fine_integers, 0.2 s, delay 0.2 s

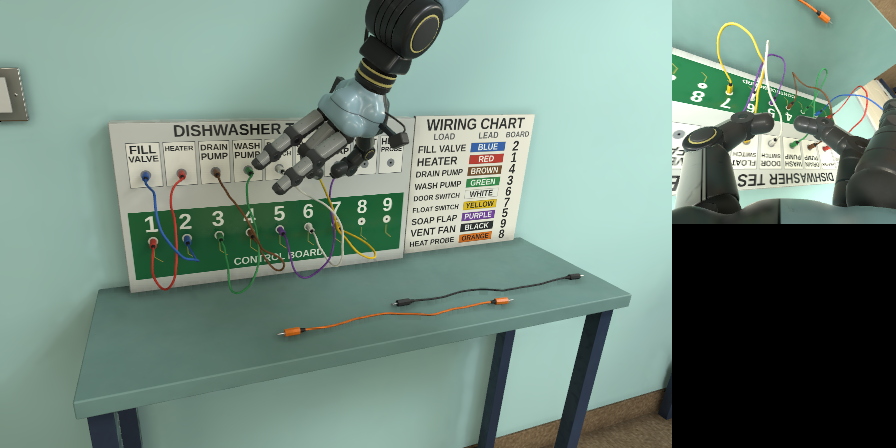R 718 121 256, 46 11 -88, -7 99 8, 23, tips 0 -24 158, 30 125 157, 0 22 160, -30 124 157. Camera 118 626 450, 70 -62 -34, -66 -75 3
71798,12058,25560,-724,26604,1361,2334,0,-2441,15806,3034,12457,15684,0,2223,15997,-3034,12442,15713

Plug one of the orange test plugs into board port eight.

63365,19548,17343,-7578,26767,2833,2312,0,-2407,15802,3034,12514,15729,0,2225,16013,-3034,12469,15689
